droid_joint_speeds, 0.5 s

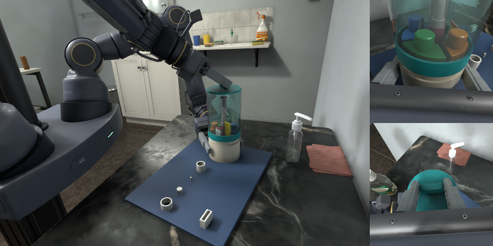R joints -7 49 43 112 61 -51 100, 509 94 230, 74 32 -60, 39 -92 0, 39. L joints 29 64 9 101 82 50 9, 513 92 42, 42 -87 -26, -90 -43 0, 88. Torso joints 417. Base. Camera 526 -466 365, -20 89 -41, 98 18 -8

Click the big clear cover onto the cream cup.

[0.00, 0.04, -0.02, 0.01, -0.06, -0.01, 0.05, 0.75, 0.00, 0.00, 0.00, 0.00, 0.00, 0.00, 0.00, 0.26, 0.000, 0.000, 0.000, 0.000]
